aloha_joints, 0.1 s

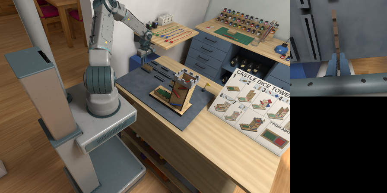R joints -55 58 -43 92 49 50 78, 559 253 63, 0 0 -100, -100 -9 0, 5. Torso joints 560. Base. Camera -187 -489 754, 52 48 -71, 73 -67 9
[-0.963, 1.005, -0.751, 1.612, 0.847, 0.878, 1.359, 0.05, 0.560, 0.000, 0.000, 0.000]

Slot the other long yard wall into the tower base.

[-0.965, 0.976, -0.764, 1.633, 0.832, 0.887, 1.351, 0.00, 0.560, 0.000, 0.000, 0.000]
